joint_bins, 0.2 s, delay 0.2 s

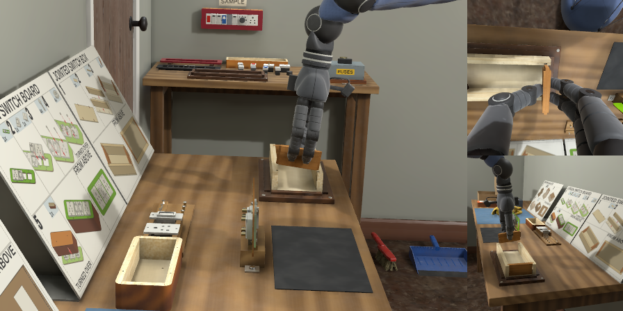R joints 1 126 22 131 -69 37 53, 513 -409 100, 12 9 -99, -10 99 7, 6, tips 0 -13 176, 15 14 178, -15 15 178. Torso joints 323. Base. Camera 429 1156 503, 14 -96 -26, -99 -15 3

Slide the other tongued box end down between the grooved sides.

127 127 128 129 129 127 129 0 128 128 128 128 128 128 128 128 128 128 128 128 128
